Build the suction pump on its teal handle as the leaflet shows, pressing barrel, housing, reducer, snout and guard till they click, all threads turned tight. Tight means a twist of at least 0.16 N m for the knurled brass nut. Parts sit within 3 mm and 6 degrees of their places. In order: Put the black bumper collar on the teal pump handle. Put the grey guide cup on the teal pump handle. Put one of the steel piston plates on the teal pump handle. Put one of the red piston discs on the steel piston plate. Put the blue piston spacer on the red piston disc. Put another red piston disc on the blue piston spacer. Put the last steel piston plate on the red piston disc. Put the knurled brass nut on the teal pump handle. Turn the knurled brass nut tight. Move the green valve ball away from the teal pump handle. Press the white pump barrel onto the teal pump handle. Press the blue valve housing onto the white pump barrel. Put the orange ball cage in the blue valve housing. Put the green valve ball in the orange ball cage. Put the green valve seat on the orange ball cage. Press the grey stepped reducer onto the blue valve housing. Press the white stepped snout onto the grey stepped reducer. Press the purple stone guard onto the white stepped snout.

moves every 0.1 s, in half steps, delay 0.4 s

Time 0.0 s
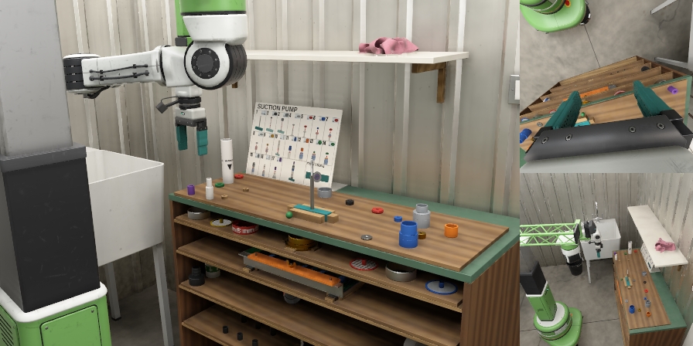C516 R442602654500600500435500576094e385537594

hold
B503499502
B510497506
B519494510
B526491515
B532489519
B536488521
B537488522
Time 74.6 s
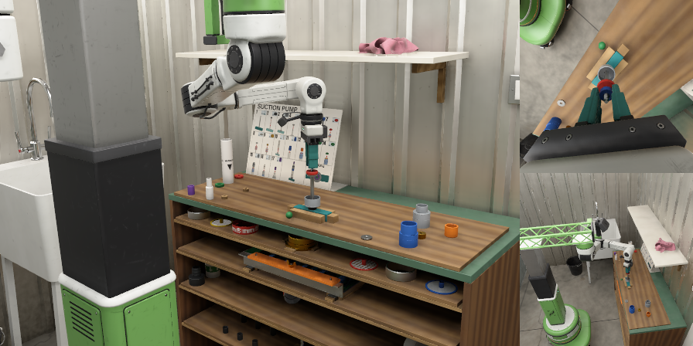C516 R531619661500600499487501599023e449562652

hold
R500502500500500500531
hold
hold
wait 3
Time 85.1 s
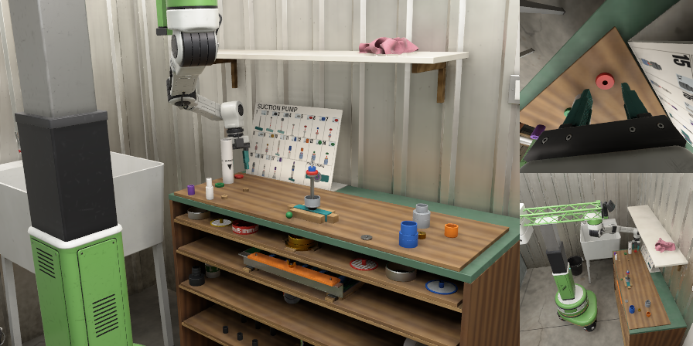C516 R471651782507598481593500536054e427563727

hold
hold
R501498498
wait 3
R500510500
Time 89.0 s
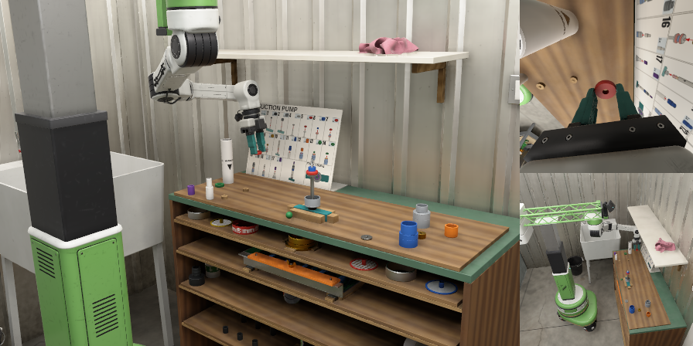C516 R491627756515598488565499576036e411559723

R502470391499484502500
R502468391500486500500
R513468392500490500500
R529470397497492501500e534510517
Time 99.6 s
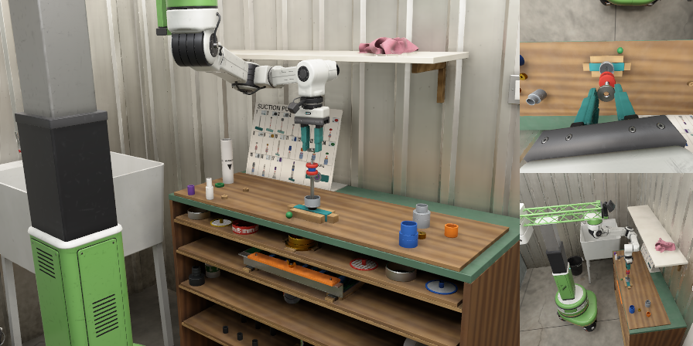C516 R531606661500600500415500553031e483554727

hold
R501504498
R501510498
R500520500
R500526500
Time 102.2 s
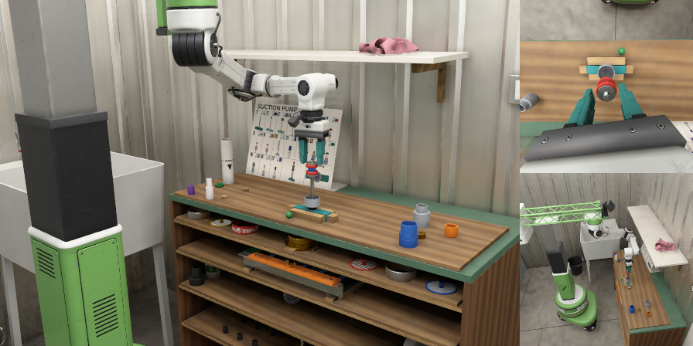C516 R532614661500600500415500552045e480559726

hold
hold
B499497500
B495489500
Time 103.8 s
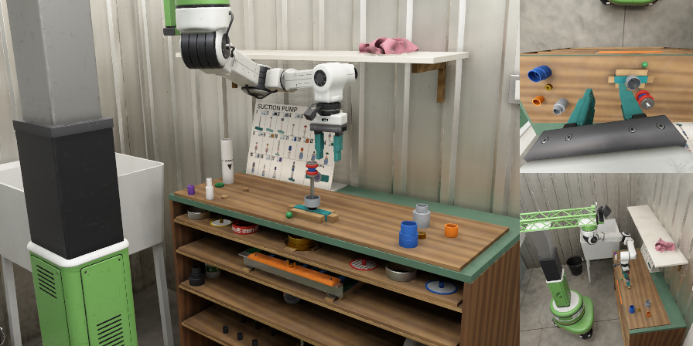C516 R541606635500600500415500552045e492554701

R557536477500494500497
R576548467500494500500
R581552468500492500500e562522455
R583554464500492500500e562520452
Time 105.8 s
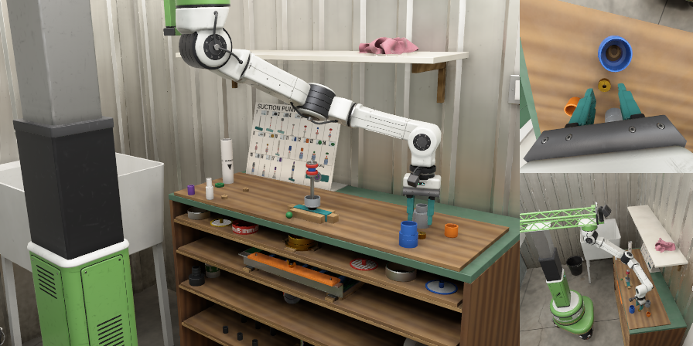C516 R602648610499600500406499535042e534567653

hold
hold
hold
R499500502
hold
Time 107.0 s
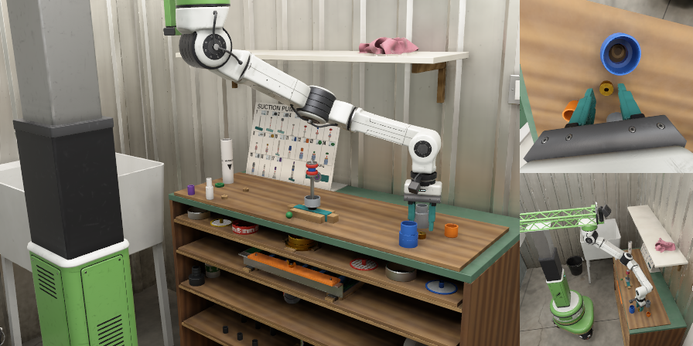C516 R602652610500600500406500535042e534569650

hold
hold
R499498502500500500460
R499500502500500500460
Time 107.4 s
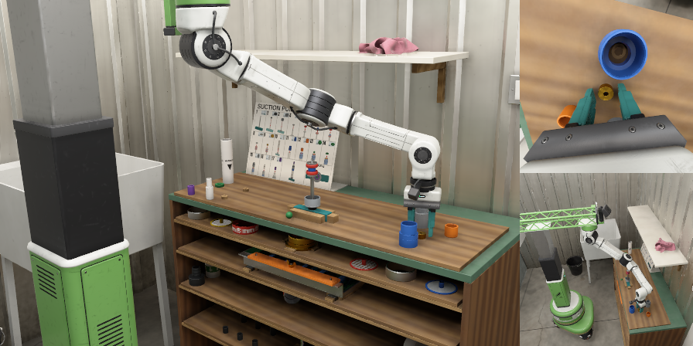C516 R602657611500600500406500535042e534571648

R500500500500500500460
R501500498500500500462
hold
R500498500
R499494502500498500500
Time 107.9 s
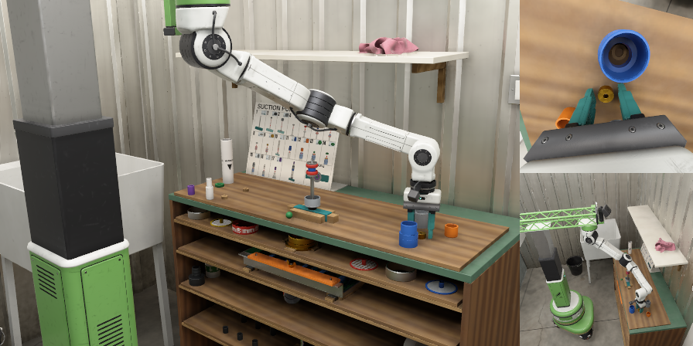C516 R602658611500600500406500535038e534571648

R496472502500496500500
R488450505500492500500
R468436516500482500500e482484564
R444436530500472500500e467488582
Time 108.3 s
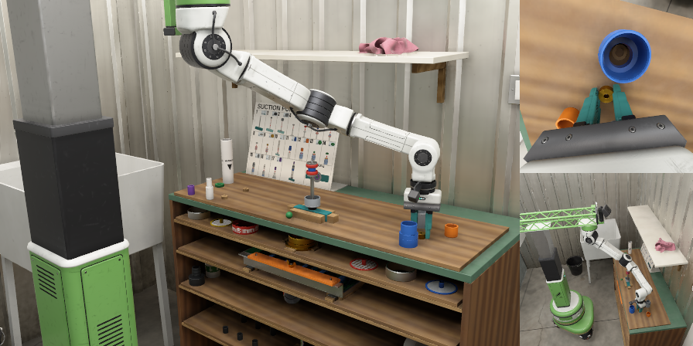C516 R602658610500600500406500535026e534571648

R427434539499466502500
R422434541499464502500
R419436541501464503500
R419436541501464503500e443496569
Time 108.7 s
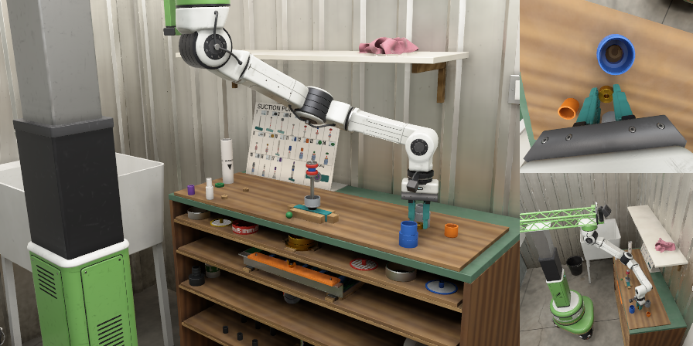C516 R599649612501600500404500528026e532569655

R419436541501464503500e442492566
R419436541501464503500e440492560
R419436541499464502500e437494554
R421434542499464502500
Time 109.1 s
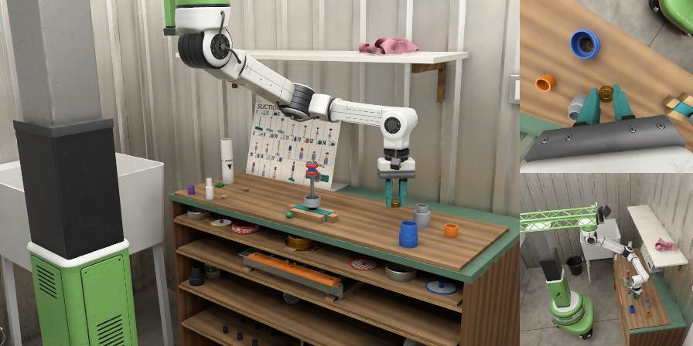C516 R584635620501600500400501504026e520569673

R420434544499464502500
R420436544501464503500
R422438548502464501500e431486544
R424442553502464501500e431458553
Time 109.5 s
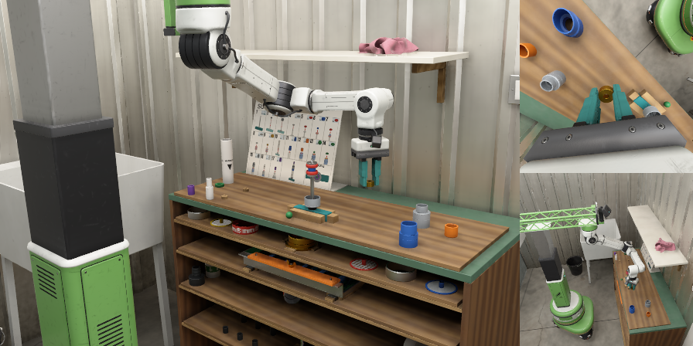C516 R567622629501600500402501478026e507567686

R426448561499464502500e423456551
R431456564499466502500e416454547
R442466566499468502500e417452540
R454478566499472502500e424460528
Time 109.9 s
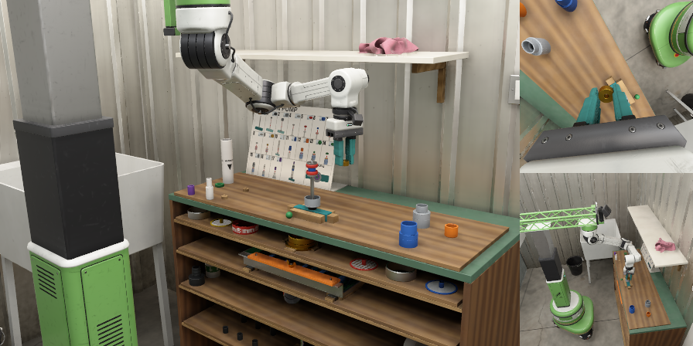C516 R551609638501600500411501454026e493566695

R468494556499478502500
R480508544500482500500
R491520525502488501500
R497528510
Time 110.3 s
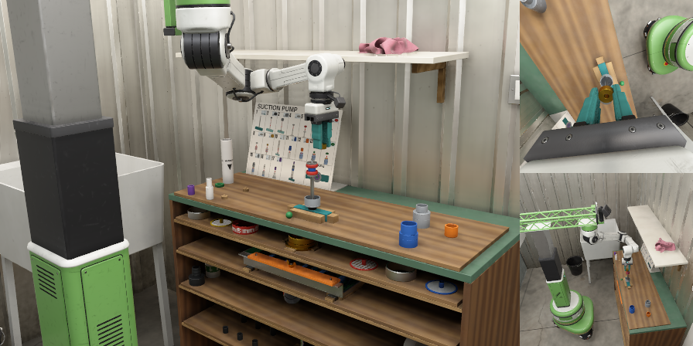C516 R537600651500600500425500434026e476556705

R499520502
hold
hold
hold
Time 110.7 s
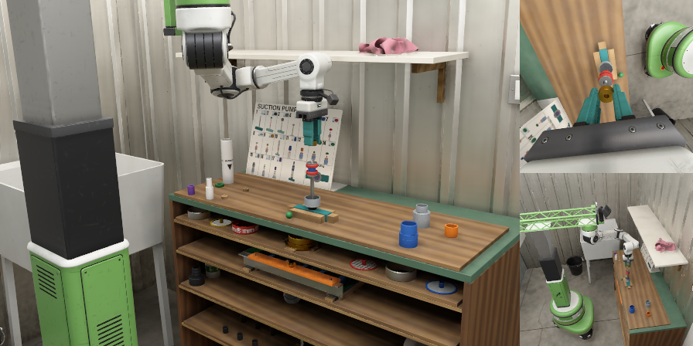C516 R532601660500600500434500425026e465555707

R502514501
R502530501
R500536500
R500532500
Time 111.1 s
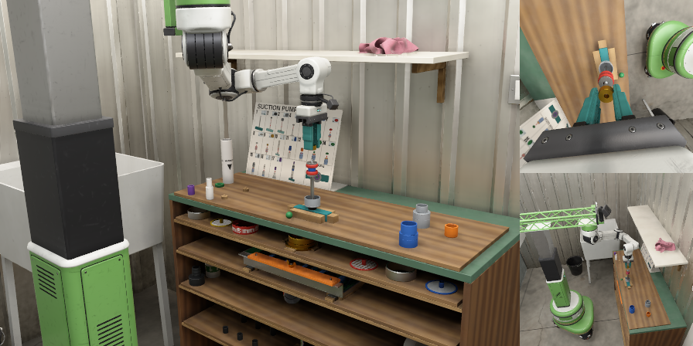C516 R531603661499600500435500424026e464557706

R500524500
R500516500
hold
R501502498
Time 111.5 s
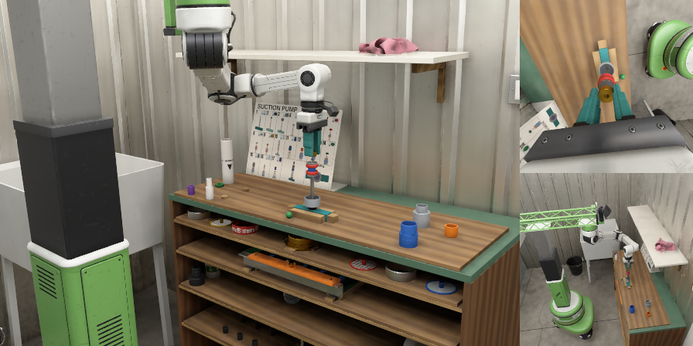C516 R532609661499600500434500424026e463560705

Re501496503
hold
hold
R500502500500546500500
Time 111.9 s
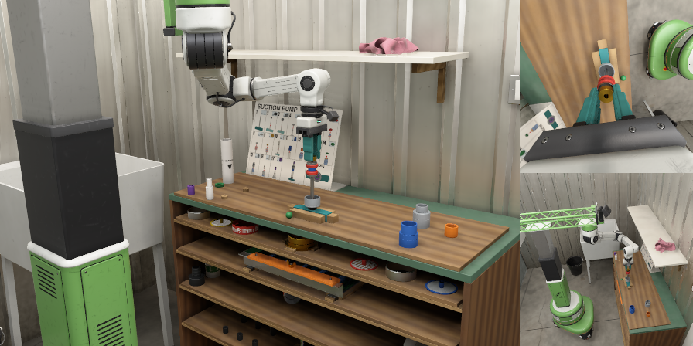C516 R532612661500600500435500424026e462561705

R501502498500592500500e505464516
R501502498500614500500
R501502498500614500500e512452516
R501502498500616500500
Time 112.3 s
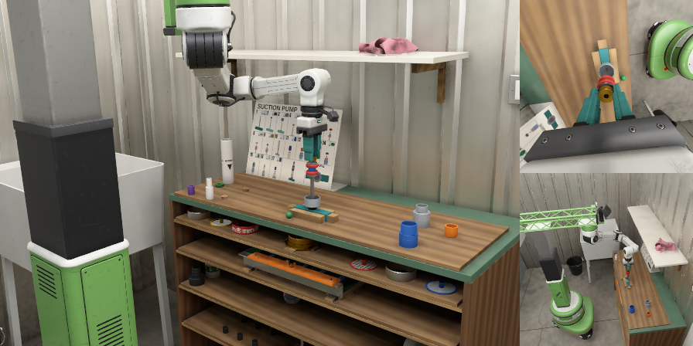C516 R532612661500600500432500426026e463561705

R501502498500616500500
R501502498500616500500e513458510
R503502499500616500500
R503502499500616500500
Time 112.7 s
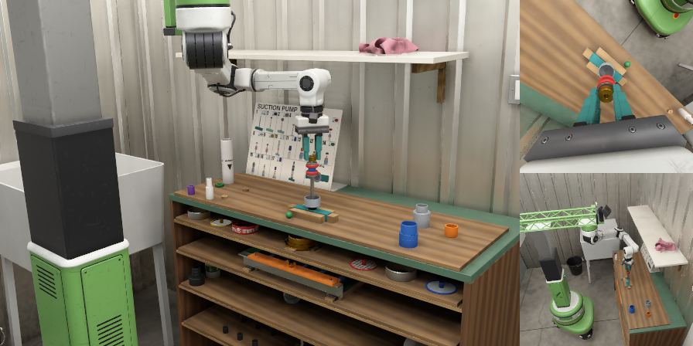C516 R532612661500600500400500496026e464553708

R501502498500616500500e515460506
R501502498500616500500
R501502498500616500500
R501502498500616500500e514466503
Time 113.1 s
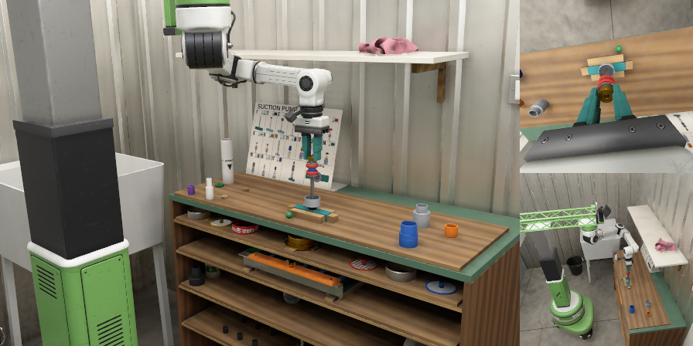C516 R532612661500600500430500571026e466544710

R501502498500616500500
R501502498500616500500
R501502498500616500500e516470500
R501502498500616500500
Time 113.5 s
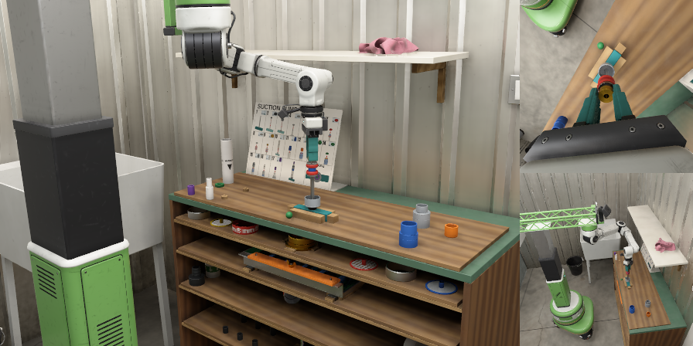C516 R532612661500600500504500600026e468537711

R501502498500616500500
R501502498500616500500e514474499
R501502498500616500500
R501502498500616500500e515472497
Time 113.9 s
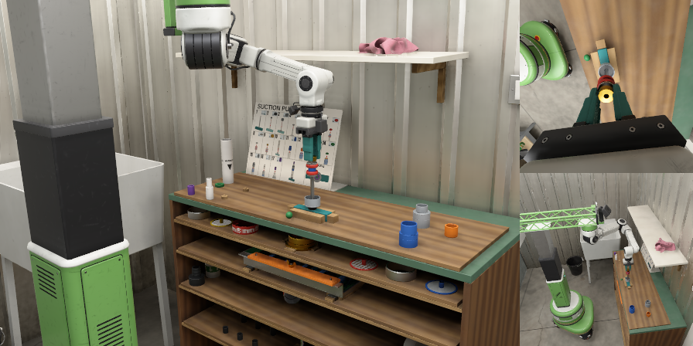C516 R532612661500600500576500565026e471530712

R501502498500616500500
R501502498500618500500
R501502498500616500500e510480499
R501502498500616500500
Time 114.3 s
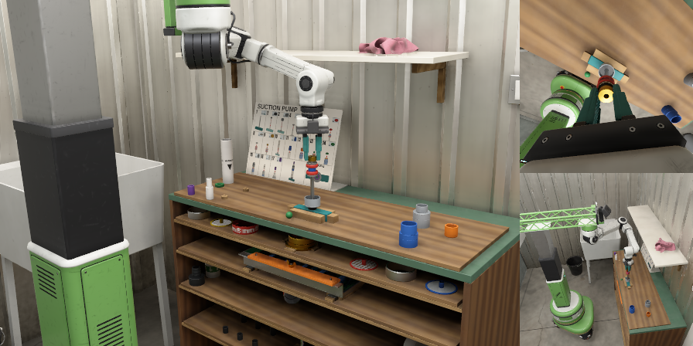C516 R532612661499600500599501488026e473524711

R501502498500616500500e514478496
R501502498500616500500
R501502498500608500500
R501502498500570500500e508488498
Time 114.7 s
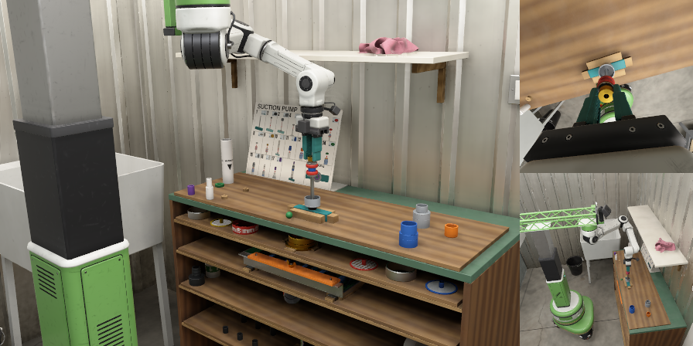C516 R532612661499600500558500419026e476520711

R501502498500530500500
hold
hold
R501502498500500500510
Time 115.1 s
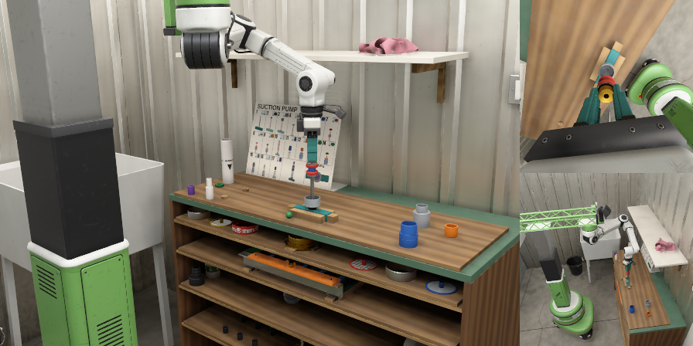C516 R532612661500600500485500401026e478516710

R501502498500500500509
hold
hold
R500500500500492500500
R500500500500456500500
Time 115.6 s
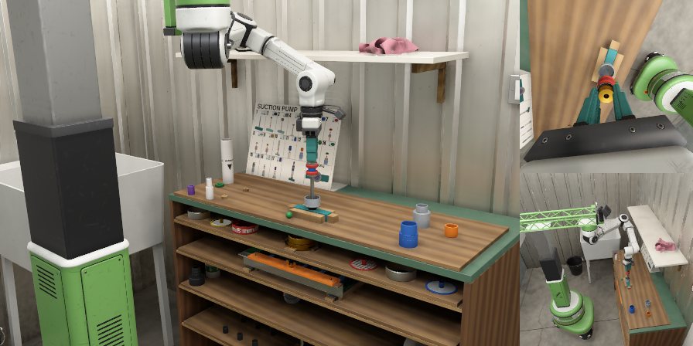C516 R532612661500600500479500402026e478515710

R500498500500416500500e491510504
R500498500500394500500
R500500500500390500500
R500500500500390500500e489520503
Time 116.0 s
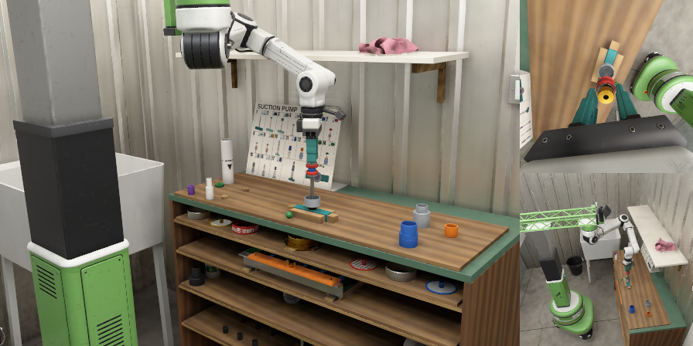C516 R532613661499600500481500402035e479515710

R500498500500388500500
R500498500500388500500e492518502
R500500500500390500500
R500500500500390500500e492516502
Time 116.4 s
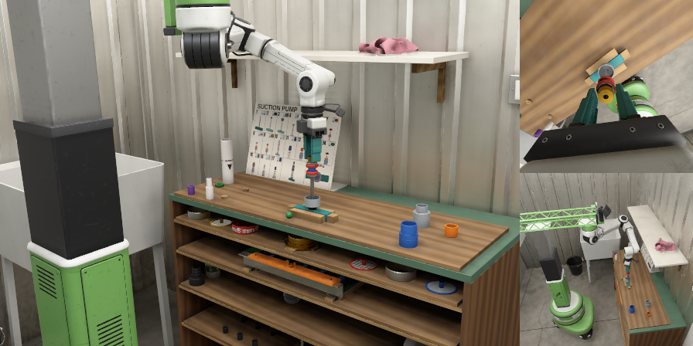C516 R532613661499600500547500412035e476519711

R498500499500390500500
R498498499502390501500
R501498498502390501500
R501500498500388500500e490522501
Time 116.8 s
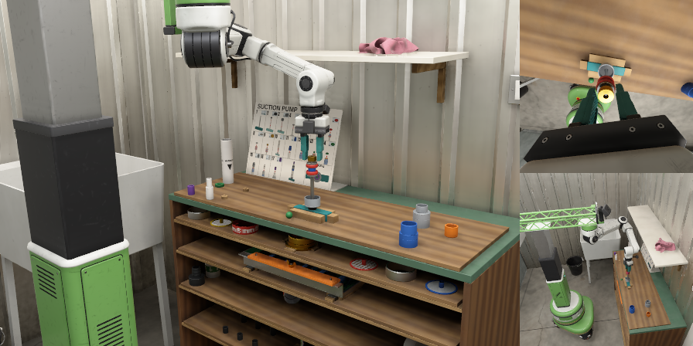C516 R532612661500600499596500472035e474523711

R500500500500388500500
R500500500500390500500
R500500500500390500500
R500498500500390500500e489526499
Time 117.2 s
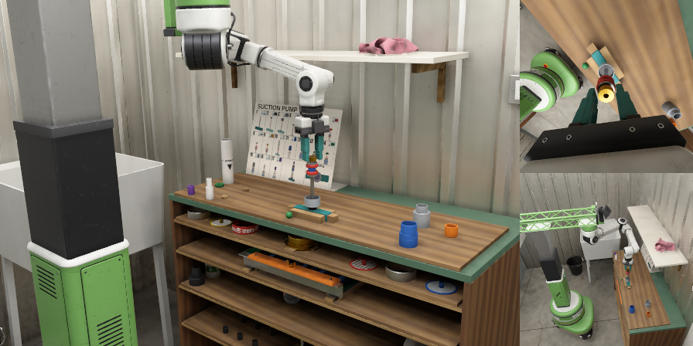C516 R532612661500600500587500549035e472528712

R500498500500390500500
R498500499500390500500
R498500499500390500500e491532495
R500500500500390500500
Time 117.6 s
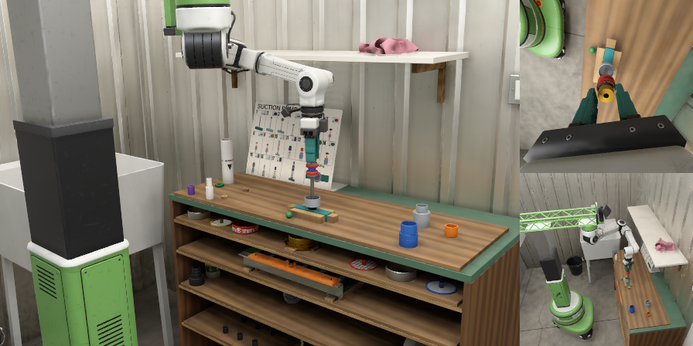C516 R532612661500600500535500594035e469534711

R500500500500388500500
R500498500500388500500e491534492
R501498498500390500500
R500500500500390500500
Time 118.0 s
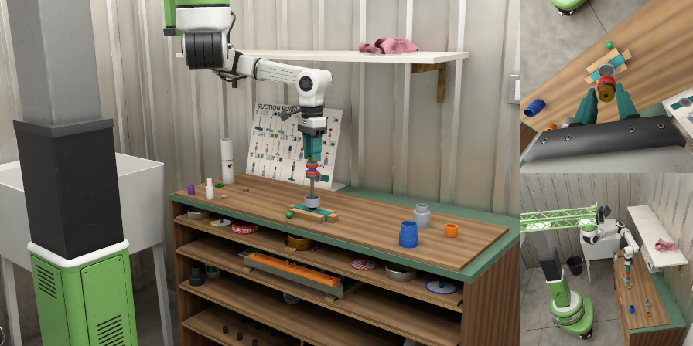C516 R532612661500600500449500586035e467540711

R498500499500390500500e491540488
R500500500500390500500
R500500500500396500500e496536486
R500500500500434500500
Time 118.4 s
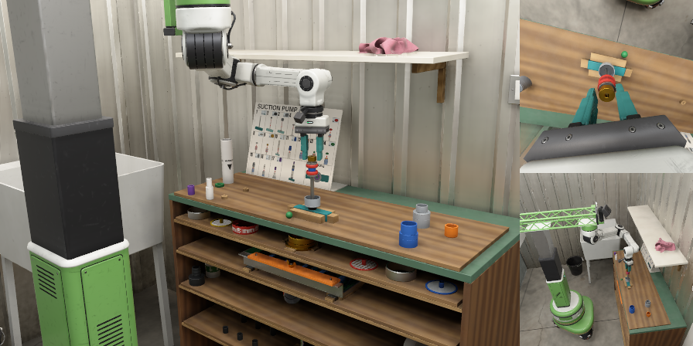C516 R532612661500600500403500523035e465548709

R500498500500474500500
R500498500
hold
hold
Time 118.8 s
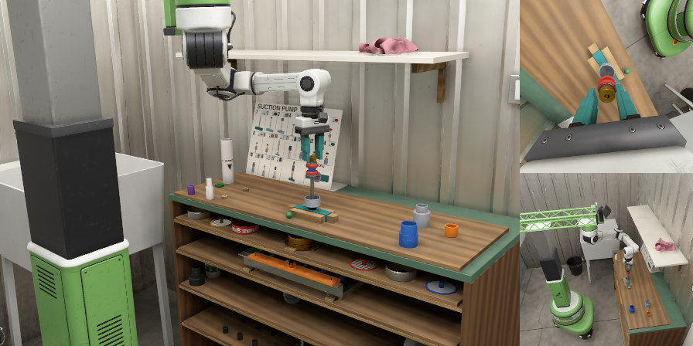C516 R532612661500600500414500448035e463556707

R500500500500500500465
hold
hold
hold
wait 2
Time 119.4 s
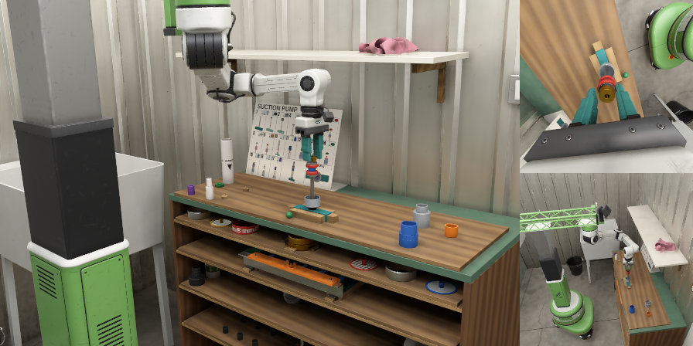C516 R532612661500600500421500439035e463557706

R500500500500524500500
R500500500500568500500
R500500500500600500500e511458513
R500500500500610500500
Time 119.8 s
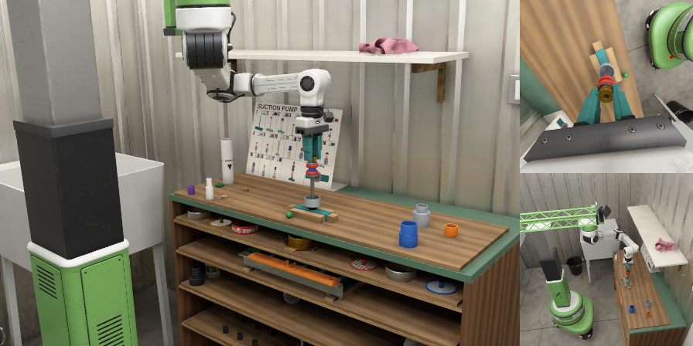C516 R532612661500600500421500439025e463557706

R500500500500610500500
R500500500500610500500e513458510
R500500500503612499500
R500500500503612499500
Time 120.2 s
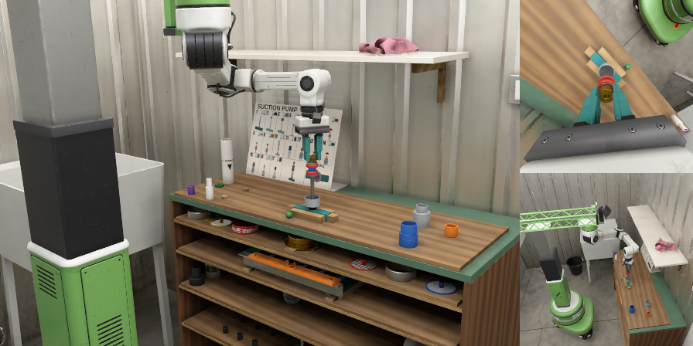C516 R532612661500600500401500485025e464553708

R501500498500610500500e514460508
R501500498500610500500
R501500498500612500500
R500500500500612500500e512470502
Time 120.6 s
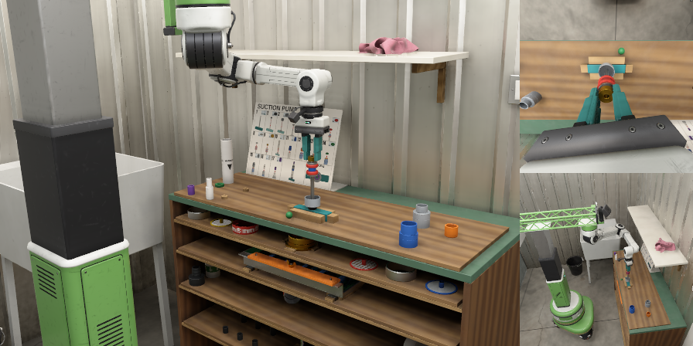C516 R532612661500600500420500560025e466544710

R500500500500612500500
R500500500500610500500e512466502
R501500498501610498500
R501500498500612500500
